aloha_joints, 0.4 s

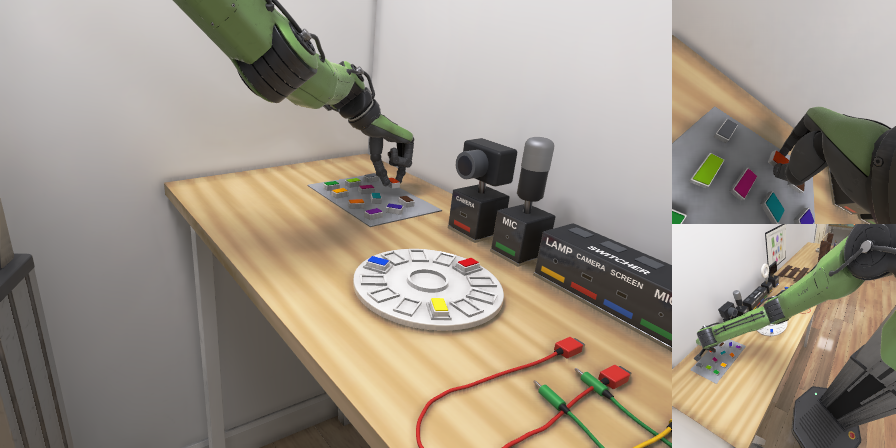R joints 11 40 62 -63 61, 432 -606 889, -12 -11 -99, 38 -92 6, 5, tips 15 32 124, 15 61 126, 6 44 68, -10 41 59. Torso joints 857. Base. Camera -601 -437 1245, 91 -5 -41, -4 -100 3
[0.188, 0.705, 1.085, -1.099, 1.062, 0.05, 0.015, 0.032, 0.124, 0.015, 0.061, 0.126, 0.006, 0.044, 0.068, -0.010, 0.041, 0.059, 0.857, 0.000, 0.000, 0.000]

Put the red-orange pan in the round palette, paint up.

[-0.047, 0.833, 1.245, -0.848, 1.206, 0.00, 0.016, 0.046, 0.120, 0.017, 0.048, 0.121, 0.006, 0.044, 0.065, -0.010, 0.042, 0.057, 0.857, 0.000, 0.000, 0.000]
